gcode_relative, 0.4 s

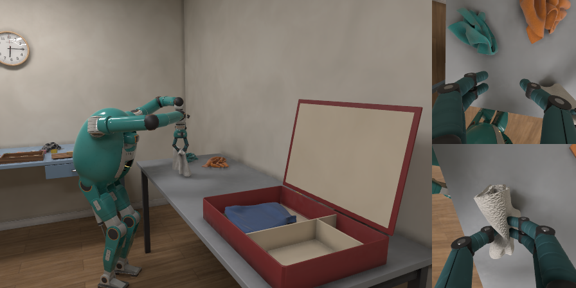R 456 94 172, -1 0 -100, 82 57 -1, 7, tips 0 -12 143, 12 12 144, -12 13 145. L 368 363 247, 7 5 -100, 75 -66 2, 54, tips 0 36 146, 12 -35 147, -12 -35 146. Base. Camera 1177 -1871 608, -23 95 -18, 97 24 0

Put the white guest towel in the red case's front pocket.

T1 G91 G1 X9.0 Y-39.0 Z45.9 A0.4 B-0.9 C-6.2 S0.0
T2 G91 G1 X0.0 Y0.0 Z0.0 A0.0 B0.0 C0.0 S54.3
